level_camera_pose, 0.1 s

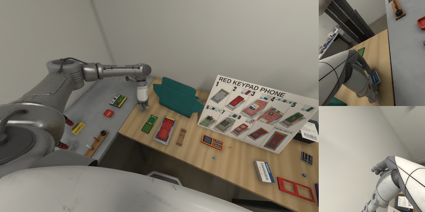R 578 124 191, 23 23 95, 97 3 -24, 104, tips 9 -10 133, 25 112 135, 7 113 135, -11 113 131. L -106 646 464, 7 100 1, -8 -1 100, 15, tips 16 -30 122, 18 -74 123, 7 -48 72, -11 -45 64. Base. Head 15 54. Camera 1450, 0 81 59, 100 0 0
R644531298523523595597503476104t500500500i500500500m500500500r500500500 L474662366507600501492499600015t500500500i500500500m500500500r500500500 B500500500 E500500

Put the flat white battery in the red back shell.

L472662365501600501484499599000t500497499i500502500
